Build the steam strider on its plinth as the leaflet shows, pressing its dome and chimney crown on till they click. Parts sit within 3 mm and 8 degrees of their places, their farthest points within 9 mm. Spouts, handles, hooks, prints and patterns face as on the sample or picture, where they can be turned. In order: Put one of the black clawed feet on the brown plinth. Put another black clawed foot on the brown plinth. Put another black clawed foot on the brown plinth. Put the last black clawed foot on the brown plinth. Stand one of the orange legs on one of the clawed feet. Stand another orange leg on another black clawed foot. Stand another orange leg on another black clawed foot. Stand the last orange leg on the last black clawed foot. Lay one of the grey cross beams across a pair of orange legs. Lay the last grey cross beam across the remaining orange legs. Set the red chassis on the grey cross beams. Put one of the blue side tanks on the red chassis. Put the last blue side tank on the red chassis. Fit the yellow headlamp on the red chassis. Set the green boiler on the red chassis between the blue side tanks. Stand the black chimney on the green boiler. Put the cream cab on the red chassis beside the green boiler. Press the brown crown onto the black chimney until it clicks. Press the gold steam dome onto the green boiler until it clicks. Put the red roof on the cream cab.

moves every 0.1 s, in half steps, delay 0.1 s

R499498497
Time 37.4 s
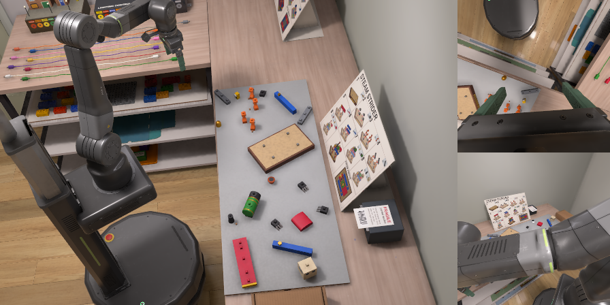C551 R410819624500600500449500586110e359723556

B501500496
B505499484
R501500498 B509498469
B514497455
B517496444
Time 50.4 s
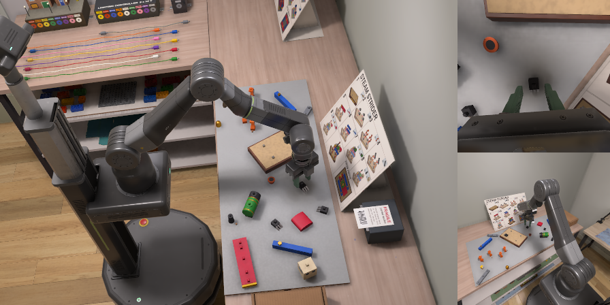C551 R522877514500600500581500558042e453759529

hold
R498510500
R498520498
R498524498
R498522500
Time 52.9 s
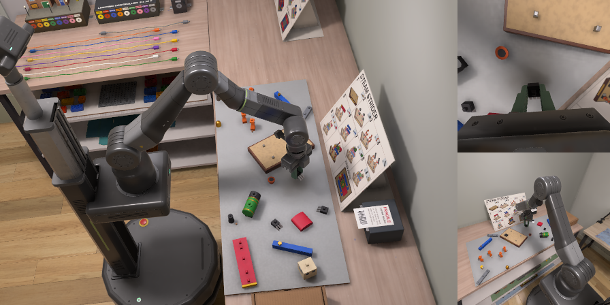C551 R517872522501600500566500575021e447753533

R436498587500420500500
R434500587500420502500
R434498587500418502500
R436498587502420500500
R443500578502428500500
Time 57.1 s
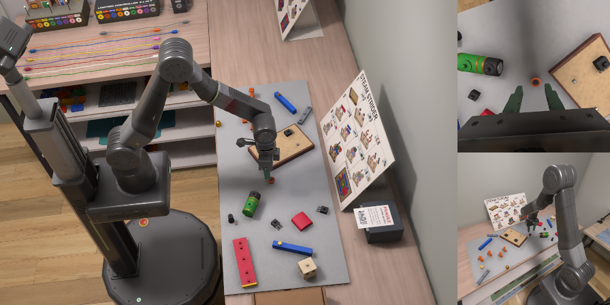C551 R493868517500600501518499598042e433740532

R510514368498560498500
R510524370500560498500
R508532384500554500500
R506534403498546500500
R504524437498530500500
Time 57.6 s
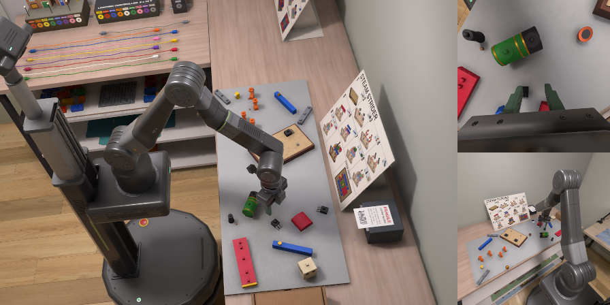C551 R495874483500600501566499575042e439746513

R502512469498516498500
R499504490
hold
hold
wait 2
R498508502
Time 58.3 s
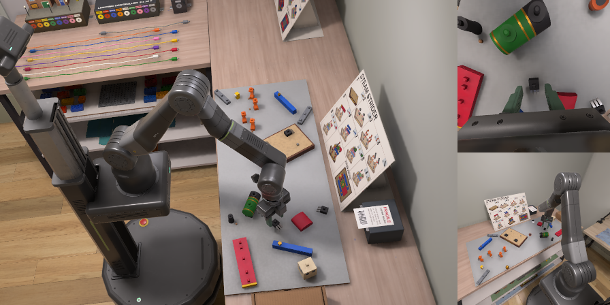C551 R496877476500600500574500567042e442750507

R498518502
R498524502
R498522502
R498516500
R498510500500500500460
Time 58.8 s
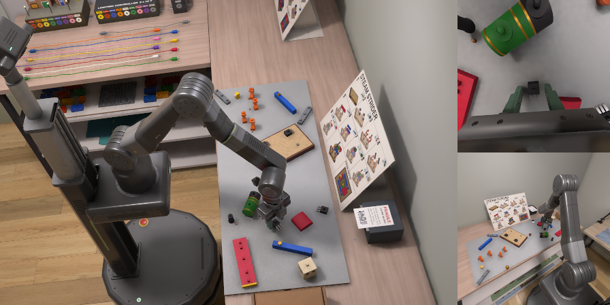C551 R496883476500600500574500567042e445752507

R498506500500500500460
R498504502500500500460
hold
hold
R498498500500500500472
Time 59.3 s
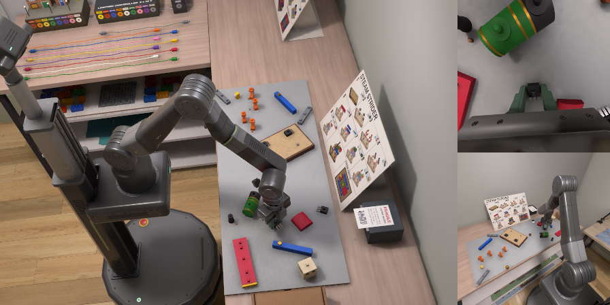C551 R496884476500600500574500567021e446754506

hold
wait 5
R498484502
R499466506500496500500
R499446524500486500500
R500436546500474500500
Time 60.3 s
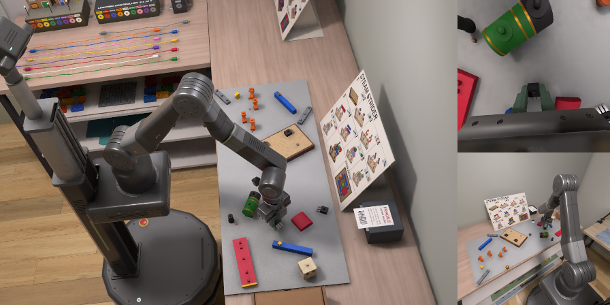C551 R496881476500600500574500568021e444752507

R500452577500458500500
R501478603500444500500
R503494617500436500500
R501498619500434500500
R499500619502432500500
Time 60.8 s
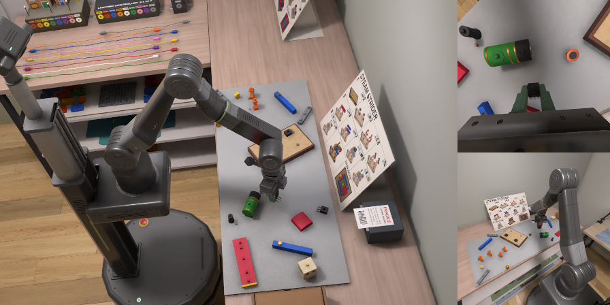C551 R497871498500600499539500592021e438744520

R501498619502432500500
R501498619502434500500
R501500617500434500500
R501500605500440500500
R501502589502450500500
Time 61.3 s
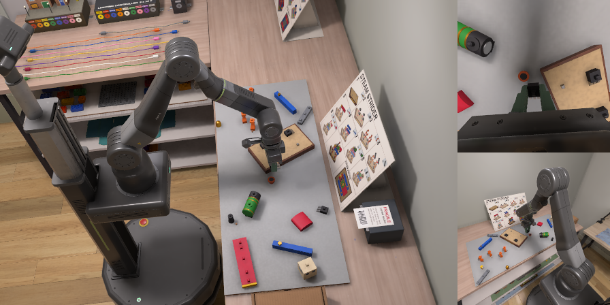C551 R497871531500600500476501597021e436743538

R499508557502468500500
R500516528502484500500
R499512510500494500500
R498502502500498500500
hold
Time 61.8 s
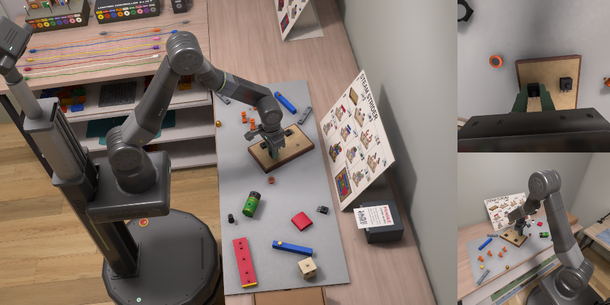C551 R498874545500600500451500587021e437745545

hold
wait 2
R500500498
R500500496
hold
hold
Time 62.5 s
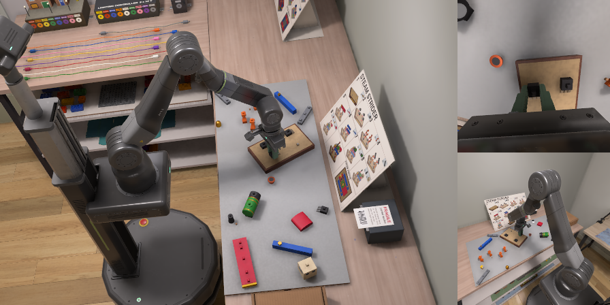C551 R498874545500600500450500587021e437745545

hold
R498504500
R496510500
R496510500
R498506500
R500504500
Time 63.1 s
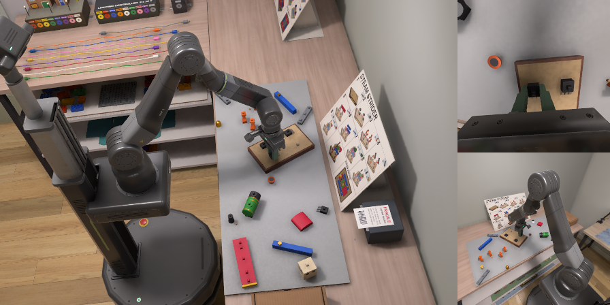C551 R497876545500600500451500587021e438746545

R502506500
R500514498
R498520498
R496518499
hold
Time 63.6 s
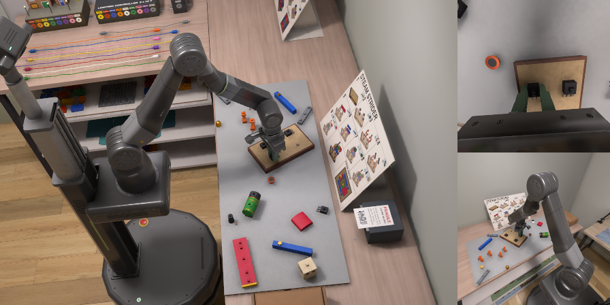C551 R498878545500600500450500587021e440747546

hold
R498506498500500500510
R498500498
hold
R498498500
hold
R498494500
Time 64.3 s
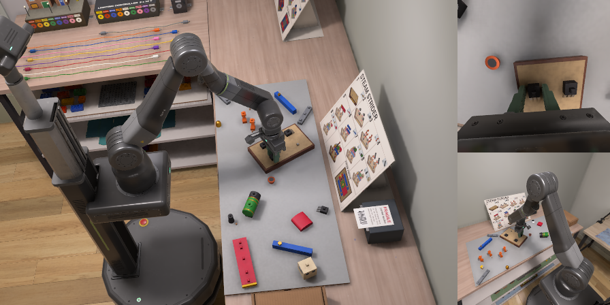C551 R498878545500600500450500587031e440748546

R498482498
R500468498
R503456492500504500500
R510454483500510500511
R529468456500520500500
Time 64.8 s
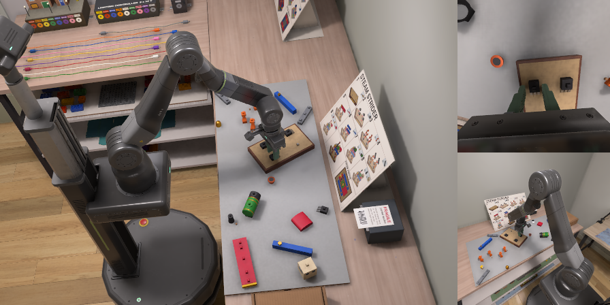C551 R498872544500600500451500587031e436744544

R549488427500532500500
R567500405500544500500
R573502394500550500500
R575500390500552500500
R577502390500552498500
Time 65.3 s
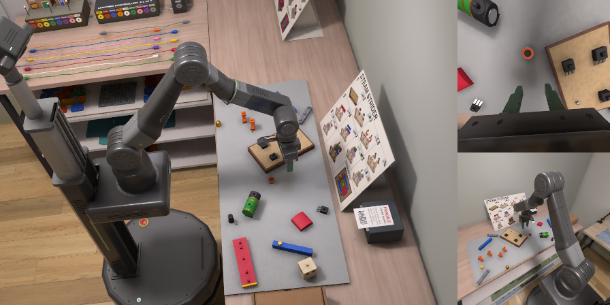C551 R512869524500600500482500598042e443749534

R577514390498552498500
R575526392498552500500
R568532401500548500500
R558532416500540498500
R536524447498524498500
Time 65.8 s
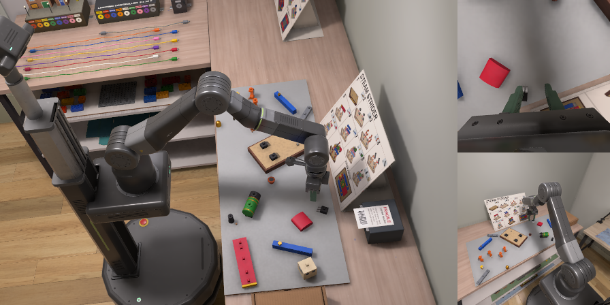C551 R533874495499600501530500595042e458766518

R517512476498512498500
R505502493
hold
hold
hold
hold
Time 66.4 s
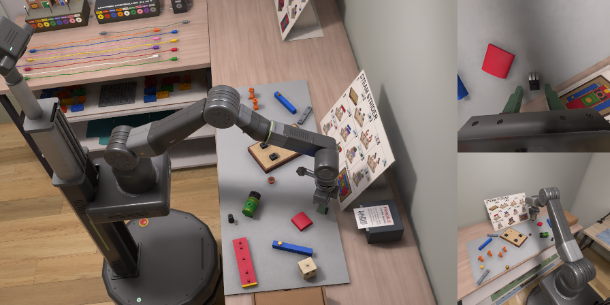C551 R539877487500600500542500591042e462773514

hold
R499498504
hold
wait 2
R498508500
R498518500500498500500
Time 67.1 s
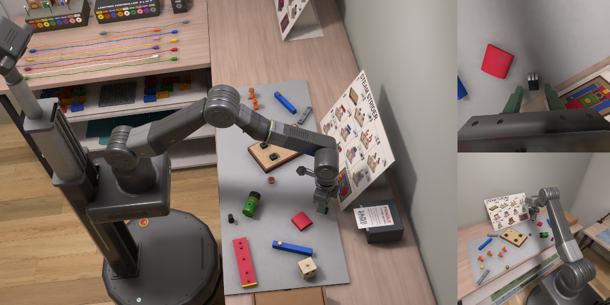C551 R539877487500600500542500591042e462773514

R498524500
R500522500500498500500
R500516500
R498510500500498500460
R498506502500500498460
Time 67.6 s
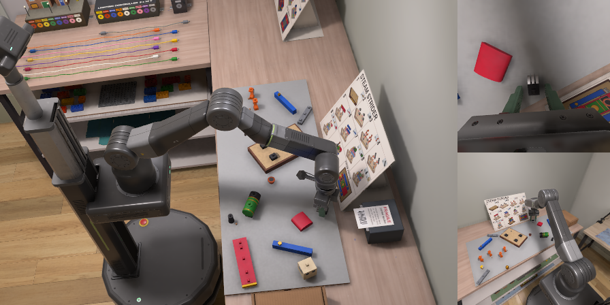C551 R539883487500600500541500591042e464776514

R498504502500500498460
R498500502500500500500
R498498500
R498498500500500500472
hold
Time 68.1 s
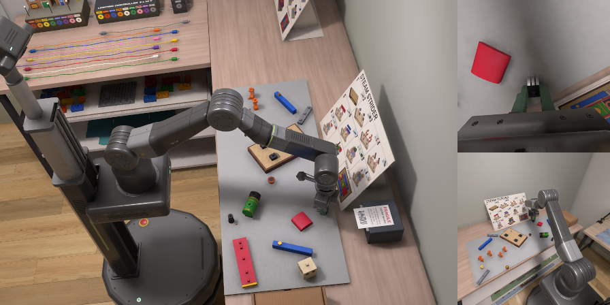C551 R539884487500600500540500592021e464777514

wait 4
R498482502
R497464504500504500500
R494444519500516500500
R490436535500530500500
R485452558500550500500
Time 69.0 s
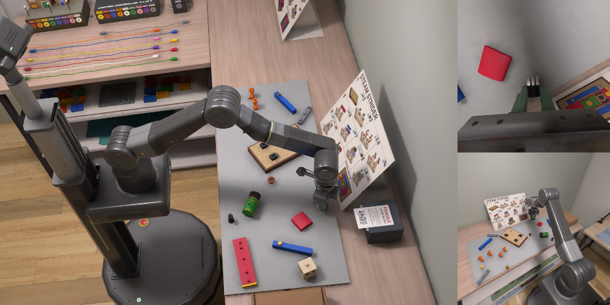C551 R538878489500600500545500589021e462773515

R479478575500566500500
R477494588500576500500
R475498592500580500500
R475498592500580500500
R477498590500580500500
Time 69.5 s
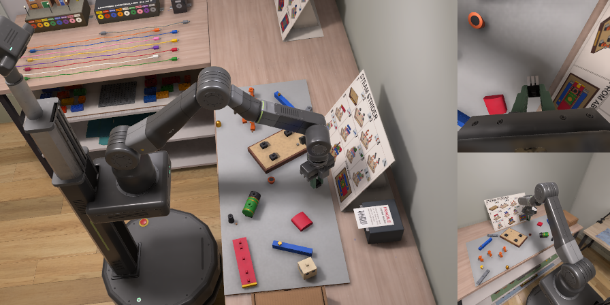C551 R534871509500600500588500547021e456763526

R477498590500582500500
R477498590500582500500
R477498590500580500500
R475498590500580500500
R477498590500582500500
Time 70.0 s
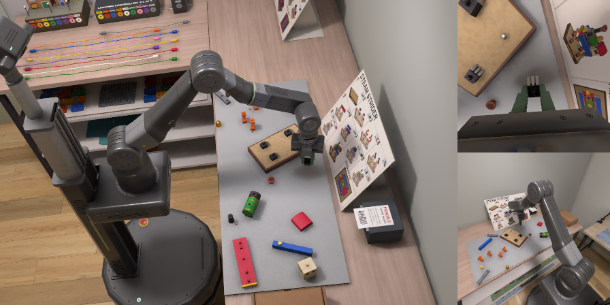C551 R528871534500600499596500473021e452759539

R477500588500580498500
R479500577500572498500
R482502565502560500500
R487510542502540500500
R493516521500522500500
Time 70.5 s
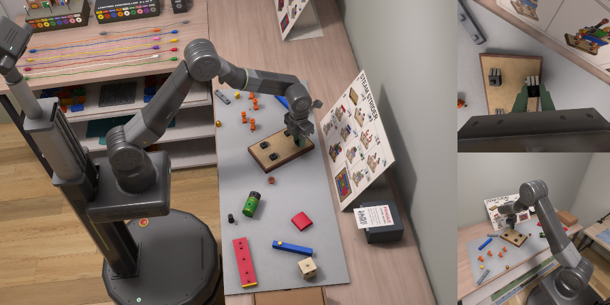C551 R522872556500600500558500418021e448757550

R497512506
hold
hold
hold
hold
